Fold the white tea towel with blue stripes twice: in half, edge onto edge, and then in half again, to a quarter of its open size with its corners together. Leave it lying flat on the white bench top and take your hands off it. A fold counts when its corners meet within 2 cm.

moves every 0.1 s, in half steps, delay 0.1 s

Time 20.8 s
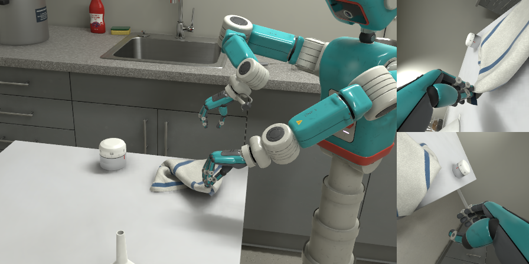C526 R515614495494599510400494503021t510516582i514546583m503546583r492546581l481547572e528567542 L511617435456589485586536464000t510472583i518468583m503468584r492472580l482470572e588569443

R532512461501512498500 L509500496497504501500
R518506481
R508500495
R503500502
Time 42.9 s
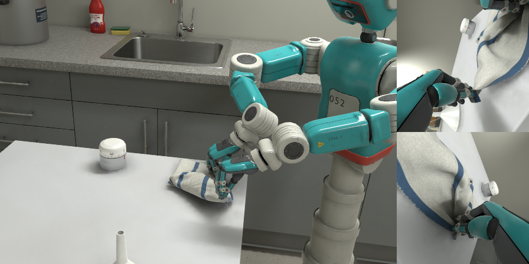C526 R516630465496599510400497495000t509526583i513533583m503534583r492529581l482530573e534584516 L516618427468592477593525471000t512473583i514466583m505469584r492472580l482470572e595578436

R500502504
R500498504
R502492504
R504482505
R507474504
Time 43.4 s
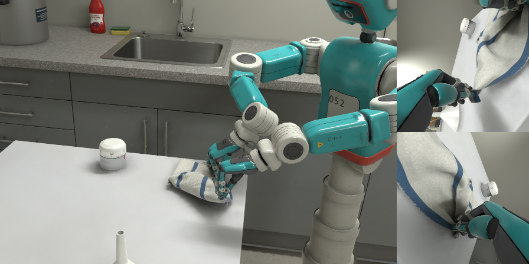C526 R516628466496599510400497495000t509526583i512534583m502534583r492529581l482530573e534583516 L516618427469592477593525471000t512473583i514466583m505469584r492472580l482470572e595577436

R510470503
R511470504
R510474503
R507482504
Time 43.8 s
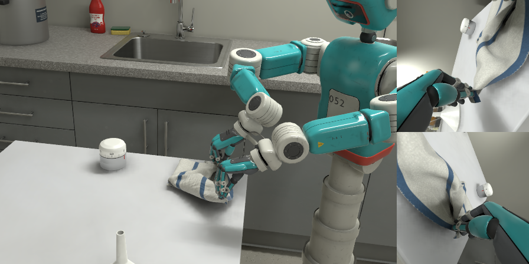C526 R518622466496599510400497495000t509526583i512534583m502534583r492529581l482530573e533580516 L516617427468592477593525471000t512473583i514466583m505469584r492472580l482470572e595577436

hold
hold
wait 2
R500496504499498502500 L505496508500498500500
R489480514497494505500 L510482515502490501500
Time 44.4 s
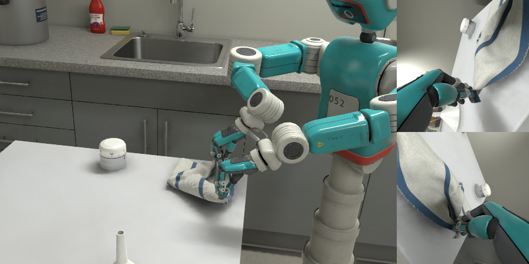C526 R518622466496599510400497495000t509526583i512534583m502534583r492529581l482530573e533580517 L516618427468592477593525471000t512473583i514466583m505469584r492472580l482470572e595577436

R475462527493488508500 L516468524503482502500
R465448535491482511500 L521456531507474504500e512448500
R459440538490478513500 L523450539510470503500e517460499
R457436537489478514500 L521446543510468506500e514470499
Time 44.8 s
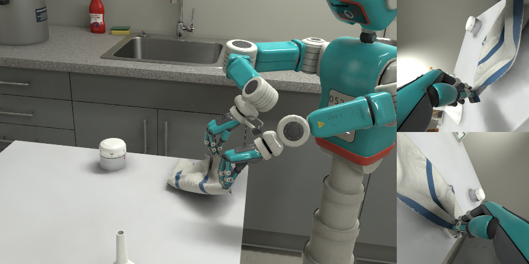C526 R512613471489599505402490485000t509526583i512534583m502534583r492529581l482530573e529575528 L519610431470592476595527486000t512473583i515466583m505469584r492472580l482470572e599566436

R458436536489478514500 L519444542510466506500e507472504
R460436532489478514500 L517442542509466505500
R461436530489478514500 L516444544509466505500
R465438528489478514500 L516444547509466505500
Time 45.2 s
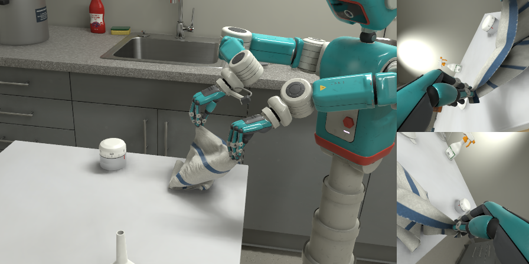C526 R502599478479597494407478471000t509526583i513534583m502534583r492529581l482530573e528570541 L522598440473593475595531511000t512473583i515466583m505469584r492472580l482470572e600560437

R468438523489478514500 L516442547511466504500
R468438518489478514500 L514442548511468504500
R469438517489478514500 L513442549510468503500
R472440516489476514500 L511442553509466505500e477462547
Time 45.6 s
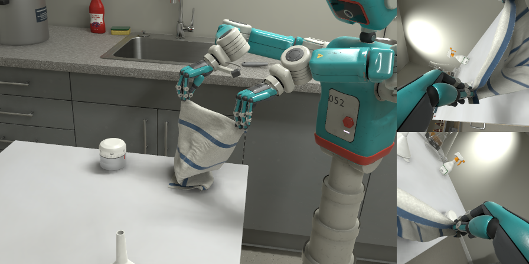C526 R495588482471594483415467460000t509527583i513534583m502534583r492529581l482530573e528568548 L525588449475594476589532533000t512473583i515466583m505470584r492472580l482470572e599554441

R473440514489476514500 L507440555509466505500e476462553
R472440511487478513500 L505440559509468505500e473468558
R474440508489478514500 L504440560510468503500
R477442507490478513500 L503440562510468503500
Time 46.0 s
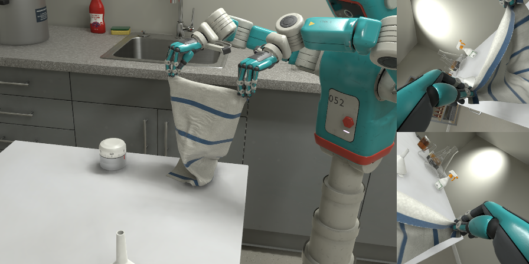C526 R488574484466589469428454448000t509527583i513534583m502534583r492529581l482530573e530567554 L526574462478595476575532558000t512473583i515466583m505470584r492472580l482470572e593544455

R479446504490480513500 L503444562509470505500
R483452501490482513500 L502452555507474504500e470498563
R488462500492484509500 L501460545507478504500e474504556
R494472499496490507500 L502470532505484503500
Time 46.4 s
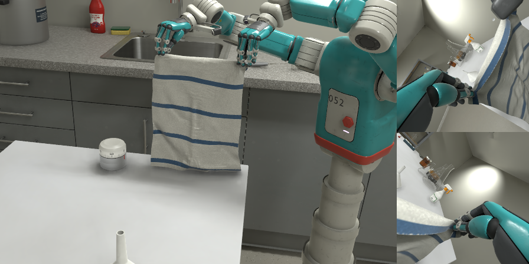C526 R483564485463583459439445443000t509527583i513534583m502534583r492529581l482530573e530566554 L525564474481595477562530573000t512473583i515466583m505470584r492472580l482470572e589542466

R498482499497494505500 L504480521502490501500
R503490499498496503500 L506490510
hold
L505500499502500501500
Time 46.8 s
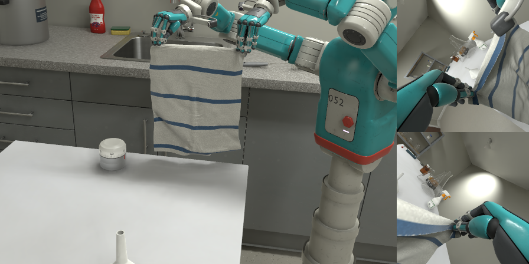C526 R481559485463581454445441441000t509527583i513533583m502534583r492529581l482530573e530565553 L525559479482596478555529578000t512473583i515466583m505470584r492472580l482470572e587542473

L504500498
hold
hold
R504498500
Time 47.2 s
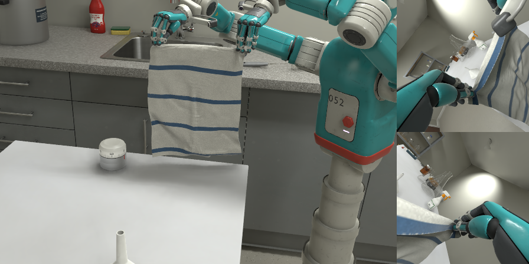C526 R481559485463581454445441441000t509527583i513533583m502534583r492529581l482530573e530565553 L525559479482596478555528579000t512473583i515466583m505470583r492472580l482470572e587542473

hold
hold
L506500494
hold
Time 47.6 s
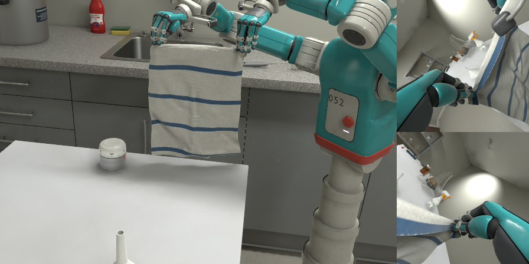C526 R481559485463581454445441441000t509527583i513533583m502534583r492529581l482530573e530565553 L525559479482596478555528579000t512473583i515466583m505470583r492472580l482470572e587542473

hold
hold
hold
hold
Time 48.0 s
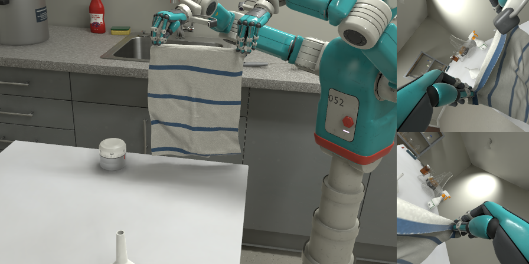C526 R481559485463581454445441441000t509527583i513533583m502534583r492529581l482530573e530565553 L525559478482596478555528579000t512473583i515466583m505470583r492472580l482470572e587542472

hold
hold
hold
hold
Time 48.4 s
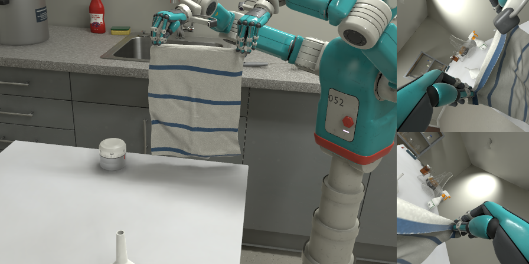C526 R481559485463581454445441441000t509527583i513533583m502534583r492529581l482530573e530565553 L525559478482596478555528579000t512473583i515466583m505470583r492472580l482470572e587542472

hold
hold
hold
hold
R502508478499500502500t503521492 L502508478500498500500t500481493i498512495
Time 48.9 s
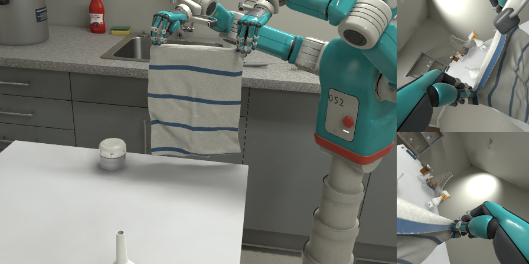C526 R481559485463581454445441441000t509527583i513533583m502534583r492529581l482530573e530565553 L525559478482596478555528579000t512473583i515466583m505470583r492472580l482470572e587542472

R500516453496500502500t503520492i500491496 L499518455500494500500t499482493i498511495
R498528433494500503500t503519493 L496528432499492502500t499483494e492526458
R496538424492500505500t503518494i501492497 L495536423499492502500t499484494i497510496m498504498e488536449
R495548423492500505500t503518494 L494546424500490500500e490542450
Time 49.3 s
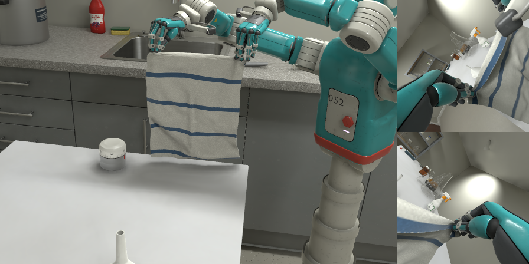C526 R480563477462579452446439442000t509526583i512533583m502534583r492529581l482530573e529566547 L524563470482596478552529580000t513474583i516468583m505470583r492472580l482470572e587544467

R496556428491500504500m501495498 L493554429500490500500i496508497
R498562436491500504500 L495562434499490502500
R498568441491500507500m500495498 L496568440500490500500
R499574446491500507500 L498572445500490500500
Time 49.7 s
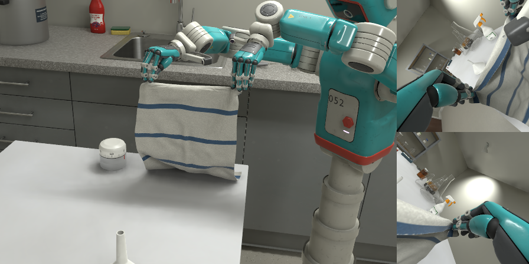C526 R478576459459574447448433447000t510527583i515532583m503534584r492529581l482530573e528574532 L521576453484596476545529584000t511474583i514467583m502471583r492472580l482470572e585554455

R500578453492500505500 L498576452500492500500t500484495
R502582466m501495498 L500582465500494500500
R506584482502500501500 L502584480502496501500
R509572505515498502500t501517494 L505572503504498500500e490534497
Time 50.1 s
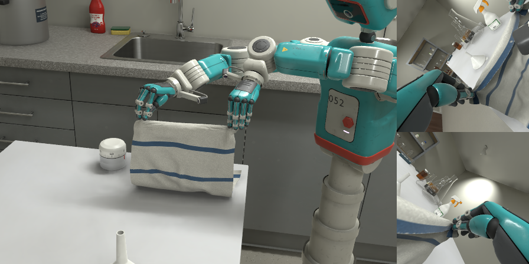C526 R476591450457571444450430450000t510527583i515532583m502533584r492529581l482530573e530582524 L520591444485596475541528587000t511474583i513467583m502471583r492472580l482470572e584561451

R510556522528496500500 L508558521510500499500
R511544532533496499500 L508546530513500498500
R513542533535496500500 L508542530513500498500
R513542533536494498500 L509542531513500498500
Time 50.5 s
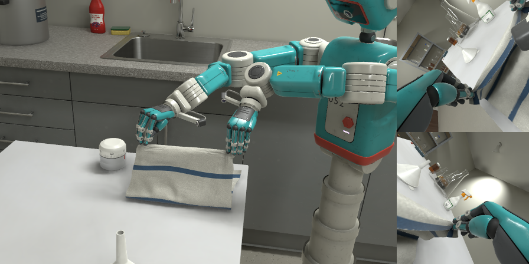C526 R476604453458579455451439438000t510527583i515532583m503533584r492529581l482530573e530584525 L521605447486597481541523588000t511474583i513467583m502471583r492472580l482470572e583567450

R515544534536494498500 L508544533513500498500
R514544536537496501500 L510544534513500498500
R515542537537496501500 L511544537513500498500
R515540537536496498500 L511542537513500498500
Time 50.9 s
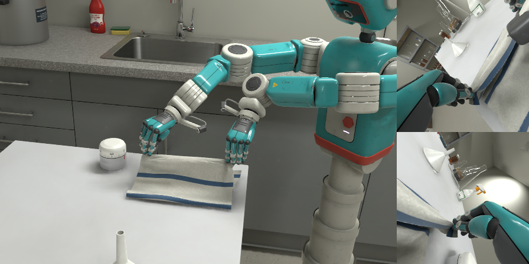C526 R478615461460589479454461420000t510527583i516532583m503533584r492529581l482530573e529581528 L522615455488599491541513590000t511474583i513467583m502471583r492472580l482470572e581573451

R515538537533494499500 L509538536513500498500
R514530531528496500500 L508530533510500499500
R511522525523498500500 L508522526507500500500e494512510
R510510515 L506512513e495502509
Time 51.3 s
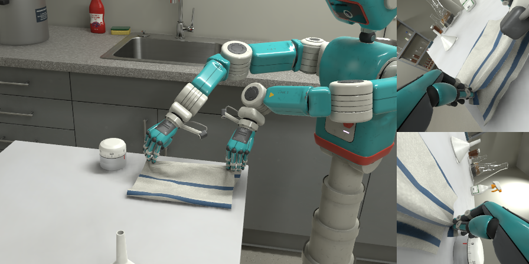C526 R479623469461592499456480412000t510528583i516533583m503533584r492529581l482530573e529580529 L523623462489599499541506591000t511474583i513466583m502471583r492472580l482470572e580577453

L505502503503500499500
hold
R506498501500500500500
hold
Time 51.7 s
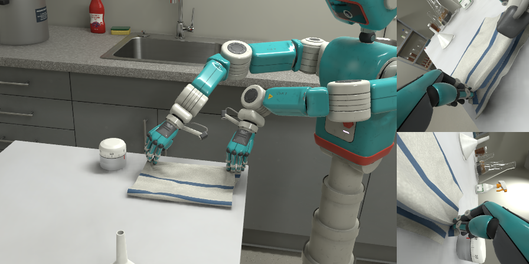C526 R479624470461592502457483412000t510528583i516533583m503533584r492529581l482530573e528580529 L523624464489599501541504591000t511474583i513466583m502471583r492472580l482470572e580577454

hold
hold
hold
R509498501 L504500500
R512498500
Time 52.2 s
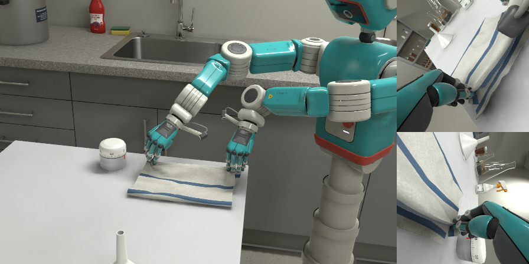C526 R479624470461592502457483411000t510528583i516533583m503533584r492529581l482530573e528580529 L523624463489599501541504591000t511474583i513466583m502471583r492472580l482470572e580577454

R511498502
hold
hold
hold
R510500511 L508500507
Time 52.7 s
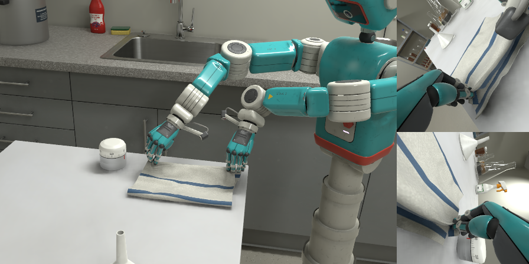C526 R480624470461592502457483412000t510528583i516533583m503533584r492529581l482530573e528580529 L523624464489599501541504591000t511474583i513466583m502471583r492472580l482470572e579577454

R513502517 L509502512
R512502514 L507500511
hold
hold
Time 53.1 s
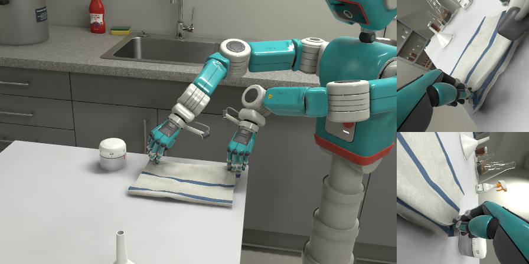C526 R481625472461592501457483411000t510528583i516533583m503533584r492529581l482530573e528580532 L524625466489599501541504591000t511474583i513466583m502471583r492472580l482470572e579577454

hold
R507498504t501513496i498495498m500497498r499502500l499502500 L504500500t500487496i500507497m501501499r500498501l499498500
R506498506t500501499i499504500m499505499r499507501l498508501 L505500503t499498499i501498500m500492500r499490502l497491502
R507496509t500488500i499513501m499514499r499519501l498517501 L506496506t499511499i501487500m500485500r498481501l498483501
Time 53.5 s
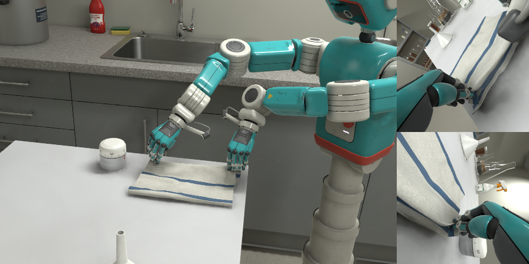C526 R481625472461592502457483412000t509528583i515533583m503534584r492530581l482531573e528580533 L524625465489599501541504591000t511474583i514466583m503470583r491471581l482469572e579577454

R508494507t501483499i499514500m500516499r500521501l499521500 L505494508t499515499i500483500m500480501r500481499l500480499e498508503
R508488507t501484499i499515499r501512499l500515498 L505488508t499514499i500484499m500485500r501489499l502487498e499510502
R507482509t500491499r501506498l500509498 L506482506i500492499m500492499r502493499e500506500
R508474507t500497500i500504500l500504498 L506474506m500498499l501497500
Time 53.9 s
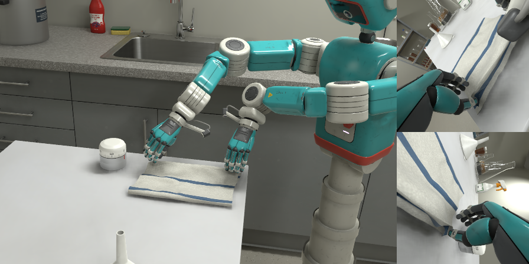C526 R481623474461592502457483412027t510512582i514549583m503550583r491549581l482549574e527578535 L524623467489599501541504591028t510488583i514450583m502450583r491452581l481449572e579578454

R508472507i500501500 L506472506
R507480504r500501500 L505480503
hold
hold
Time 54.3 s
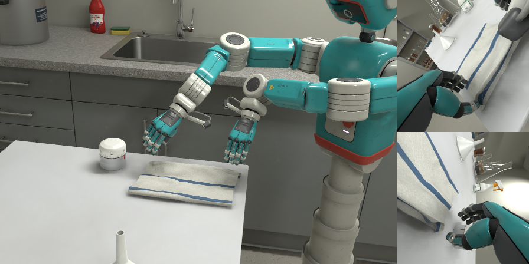C526 R481619475461592502457483412030t510511583i514551583m503551583r492551580l481553572e527576536 L524619468489599501541504591030t510489582i514449583m502449583r492449580l482447572e579576454

L503498499
R506498501
R506500501t500507500i500494500m500495500r500495500l500496500 L503500499t500494500i500505500m500505500r500505500l500504500
R508514498506510494500 L500514496499498497500l500509500
R509528493513520487500t500506500i500494500m500495500r500495500l501496500 L499530495499496495500t500494500i500505500m500505500r500505500e493536512
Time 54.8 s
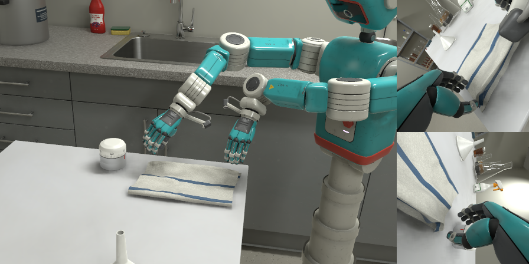C526 R481620474463593504454485412022t510516583i514547583m503547583r492547580l481550572e527577535 L524620468490599501540504591023t510485582i514453583m502453583r492452580l482451573e579577455

R507534492514522485500m500496500r500495500l501494500 L499536495500496493500t500495500i500505500m500505500r500505500l500503499e495542513
R506532494513520487500t500507498i500496499m500498499l500495500 L501532494501496494500i500504500r500504500l500502499e495540513
R507526492t500502500i500498500m500497500 L502526492t501494499m500501500l500501500e498530508
R506520490504504498500t500505498i500497499m500499499 L504522489t500499500i499500500m500501500e502524501
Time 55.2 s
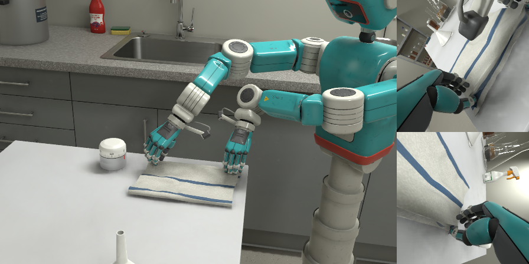C526 R481627473473595516442497419012t510521582i514542583m503544582r492543580l482544572e529579528 L523626466494600501538502592014t510481582i514457583m502457583r492457580l482456572e578583456

R504514489t501508498i500495499m500498500r500495500l500495500 L503516488i500501500e503516499
R505510491t500499500i500501500m500499500r500499500l500499500 L503512488e503514499
R506506497t500496501i500502500r500501500l500501500 Li500501500e502512501
R507500500i500503501 L504500498
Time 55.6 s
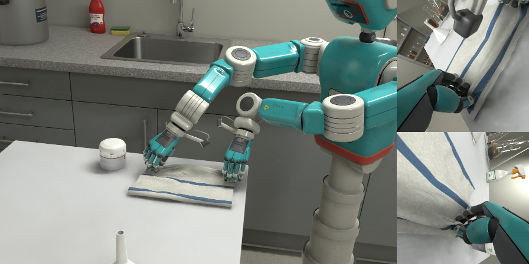C526 R481630471474595517442498419007t510523581i514539582m503542582r492541580l481542572e531582522 L523630464494600501538502592012t510480582i514458583m502458583r492457580l482456572e579587456

R506500501t500496501
Rt500496501i500503501
Rt500489501i501511501m500506500r500506500l500506500 Lt500506499i500494500m500494500r500495500l500494500
R502500504t500486500i501515501m500508500r500508500l500508500 L504500500t500510499i500492500m501490500r500492500l500492500
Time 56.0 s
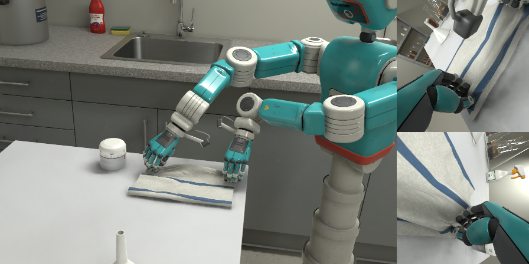C526 R481630470473595517441498419012t509520582i514541582m503543583r492544580l481545572e531582522 L523630464494600501538502592014t510481582i514457583m502457582r492456580l482455572e579588456

R499502506t501486500i501515501 L506502501t500510499m501489500
R499502506t501490500i501512500 L508500502t499508500m501492500
R498502508500500500500t501498500i500509500 L510500503t499504500m500495500
R498502508t500504500i500507500 L508500502t500499500
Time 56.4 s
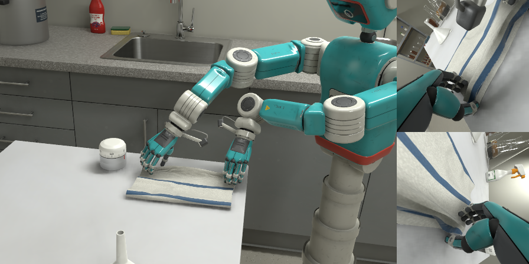C526 R480630471473595516442498419035t510506582i514553582m503550583r492550580l481551572e531583521 L524630464494600500538502592033t510491582i514450583m504446582r492449580l482449572e579588455

R498502508t500505500i500504500 L508500502t501494500i500502500m499500500r500504500l500504500
Lt501488499i500505499m499503500
Ri499501501 Lm499504500
Lr500502500
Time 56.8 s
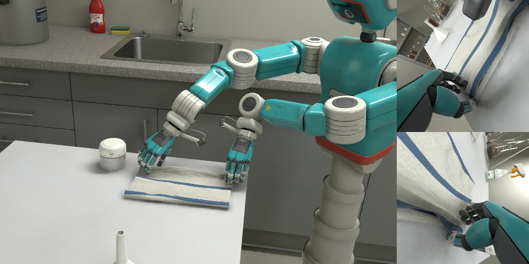C526 R479630471474595516442497419031t510511582i514555582m503550583r492550580l481551572e531584521 L524630465494600500538502592023t510483581i514453582m503447582r492453580l482452572e580588455

Rt500501500i499500501 Li500502500m499503500r500503500l500502500
Ri500499500 Lt500500501l500503500
Ri500498500 Lt500502501r500502500
R506500506t500504500i500496500m500496500r500496500l501496500 Lt500499500i500502500m500503500r500502500l500502500
R506496506i500495500 L503494502t500496499i500503500m500504500l500502500
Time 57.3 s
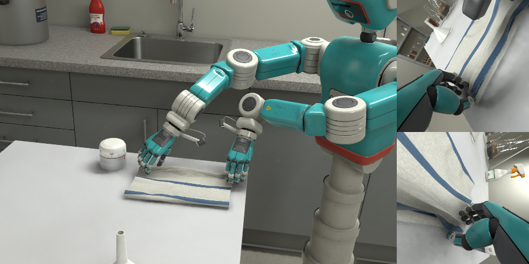C526 R479630471473595516442497419030t510512582i514554583m503550583r492550580l481551572e531584521 L524630464494600500538502592018t511480581i514456582m503449582r492456580l482455572e580588455

R505490508 L503486502t500495499
R507476509i500495500 L503476502t500496499i500503500m500503500r500502500l500502500
R509464508t500504499i500498500m500499500r500496500l500496500 L505466503t499507502i500496501m500501501r500496500l500496500
R509454508t500509498i500496499m500497499r500496500 L507456504t499508502m500501501
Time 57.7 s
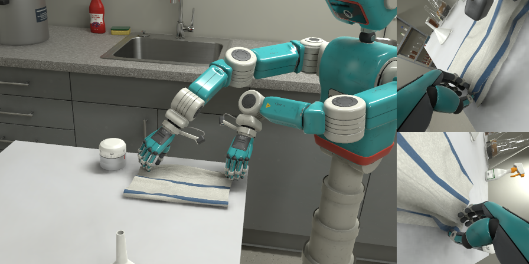C526 R479628472474595516442498419022t510515582i514548583m503546582r492546580l482548572e531582523 L524628465494600501538502592010t511476580i514459582m503453582r492458580l482457572e579587455

R509460505t500501500i500499500m500499500r500496500l500496500 L505462503
Rt499497501i500499500m500501500r500503500l500503500 L504480500
L504494500
Rr500503500
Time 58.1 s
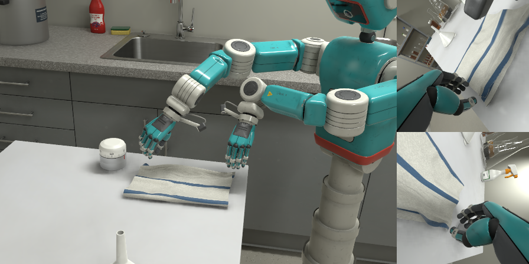C526 R479621473474595517441498419018t510517582i514546583m503545582r492544580l482546572e530578525 L524621465494600501538502592019t510484582i514454583m503454583r492453580l482453572e579583454

R508498502t500499500
R516496500498506499500 L503496495496514500500
R529494498494516499500 L501494487491530499500
R537492496490522497500 L498494480489542498500
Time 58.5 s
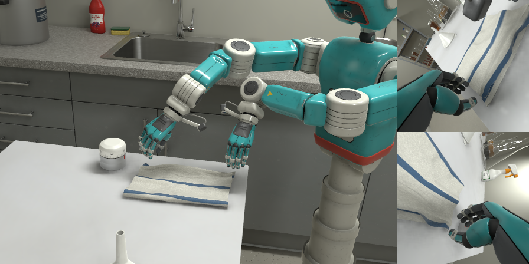C526 R480621472475595516439497421020t510516582i514546583m503546582r492546580l482548572e529577526 L524621465494600499544504589020t510484582i514454583m503454583r492453580l482453572e580583452

R543492495489526496500 L495496476488550497500
R545494494489528496500 L495496476485556498500
R545496494489528496500 L495496476485556498500
R545496494487528495500 L496496475485556498500
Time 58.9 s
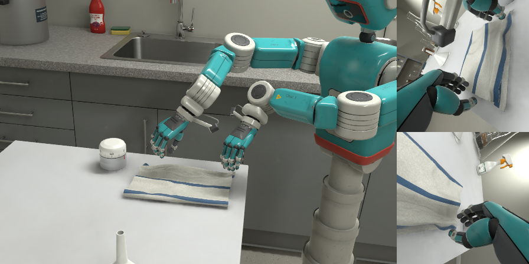C526 R488620471480597513425494434020t510516582i514546583m503546582r492546580l482548572e529574528 L522620460494599491574510566020t510484582i514454583m503454583r492453580l482453572e585582446

R545496494487528495500 L496496475485556498500e522488474
R544496493490528494500 L497496477487556499500
R544496493490528494500 L497498477487556499500
R544498493487528495500 L496500475485556498500
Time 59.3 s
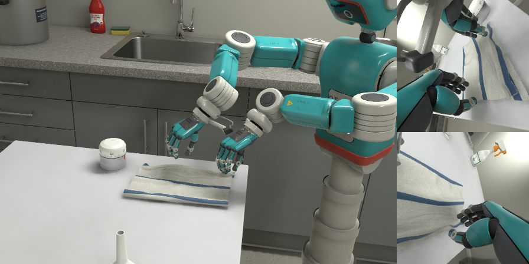C526 R497619469487599508413492452020t510516582i514546583m503546582r492546580l482548572e529573527 L521619454490598484595514529020t510484582i514454583m503454583r492453580l482453572e590580440

R545500494487528495500 L496500475485556498500
R544500496489528496500 L495500476485556498500
R543500495489528496500 L497500477485556498500
R543502495489528496500 L497502477485556498500
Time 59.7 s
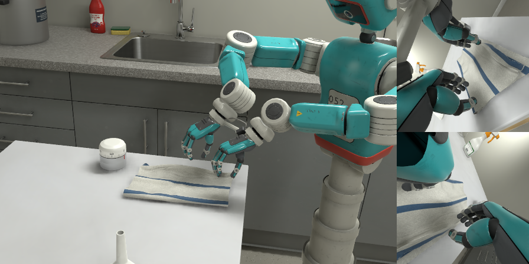C526 R506619468491600501404492472020t510516582i514546583m503546582r492546580l482548572e530573525 L519619449484596478598513487020t510484582i514454583m503454583r492453580l482453572e594579437

R543504495488528493500 L495504476485556498500
R543506495488528493500 L495506476483554497500
R543506495489526496500 L497506477483554497500
R535504495490522497500 L499506483487548499500
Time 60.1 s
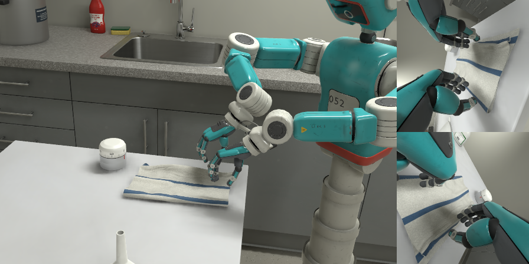C526 R515621466495600494400494493020t510516582i514546583m503546582r492546580l482548572e531574521 L517621443477594475586508449020t510484582i514454583m503454583r492453580l482453572e592582438

R528504496493518496500 L500504488491540499500
R519502500497512498500 L502502497493524500500
hold
hold
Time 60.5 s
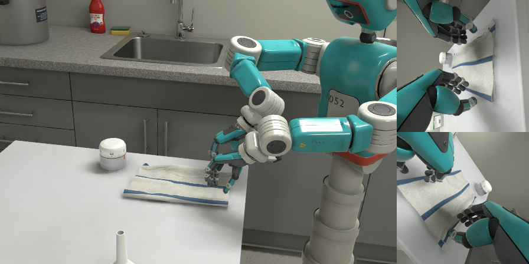C526 R520621465496599490400496504020t510516582i514546583m503546582r492546580l482548572e532574519 L516622440471593476571504430020t510484582i514454583m503454583r492453580l482453572e590585440

hold
L505498503
R501500503
R498500503 L506498506
R496500502 L505496508
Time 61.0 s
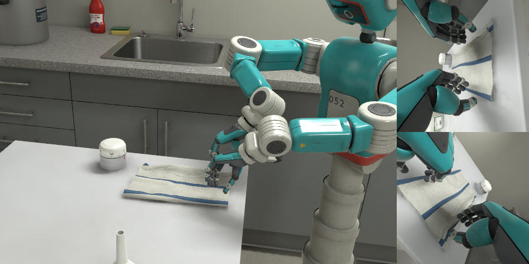C526 R519621465496599490400496504020t510516582i514546583m503546582r492546580l482548572e532575519 L516622440471593476571504430020t510484582i514454583m503454583r492453580l482453572e591585440

hold
hold
hold
R503516502498500499500 L505516508500502500500
R503530502 L506532510
